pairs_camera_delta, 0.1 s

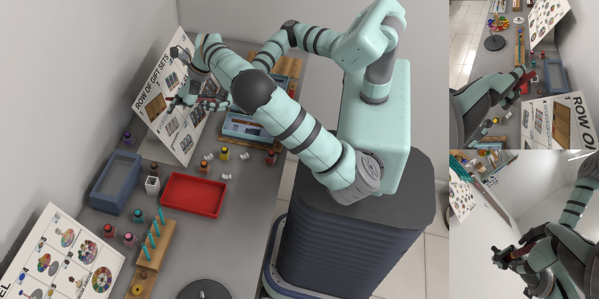R -61 -142 1161, -92 0 -39, 32 56 -76, 34, tips 12 16 104, 20 63 105, 5 62 105. L -142 -140 1178, -58 16 80, -11 -99 12, 0, tips 55 -80 67, 19 -38 47, 4 -37 45. Base. Camera 1142, 0 -61 -79

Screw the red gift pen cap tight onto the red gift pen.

R: position x=+1 y=+0 z=-2 rotation rx=-0.1 ry=+1.4 rz=+0.2 grip=-1 thumb thumb_x=+0 thumb_y=+0 thumb_z=+0 index index_x=+1 index_y=+0 index_z=+0 middle middle_x=+0 middle_y=-1 middle_z=+0 | L: position x=+0 y=+0 z=+1 rotation rx=+0.0 ry=+0.1 rz=+0.0 thumb thumb_x=-1 thumb_y=-1 thumb_z=+0 index index_x=+0 index_y=-2 index_z=+0 middle middle_x=+0 middle_y=-3 middle_z=+0 | base forward=+0 left=+0 turn_left=+0.0
